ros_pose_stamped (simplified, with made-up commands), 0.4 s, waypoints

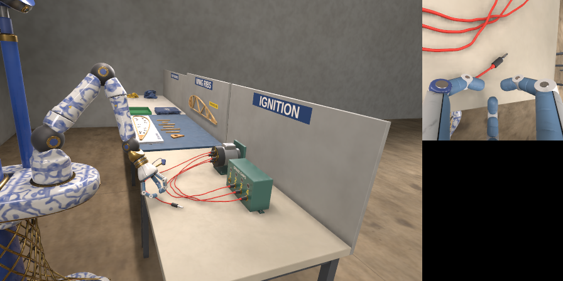R 480 -104 52, 45 -45 -77, -33 -89 33, 30, tips 0 -23 133, 20 11 132, -20 12 132. Base. Camera 307 -1091 625, 35 89 -30, 93 -35 7
pose: {position: {x: 0.4800, y: -0.1044, z: 0.0523}, orientation: {x: 0.934, y: -0.116, z: 0.268, w: 0.208}}
gripper: {position: 0.0299}
thumb: {thumb_x: 0.0000, thumb_y: -0.0232, thumb_z: 0.1327}
index: {index_x: 0.0197, index_y: 0.0115, index_z: 0.1325}
middle: {middle_x: -0.0196, middle_y: 0.0116, middle_z: 0.1325}
base: {forward: 0.0000, left: 0.0000, turn_left: 0.000}

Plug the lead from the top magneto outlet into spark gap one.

pose: {position: {x: 0.5368, y: -0.1434, z: 0.0119}, orientation: {x: 0.931, y: -0.110, z: 0.275, w: 0.213}}
gripper: {position: 0.0300}
thumb: {thumb_x: 0.0000, thumb_y: -0.0238, thumb_z: 0.1325}
index: {index_x: 0.0203, index_y: 0.0115, index_z: 0.1323}
middle: {middle_x: -0.0195, middle_y: 0.0116, middle_z: 0.1326}
base: {forward: 0.0002, left: 0.0000, turn_left: 0.000}
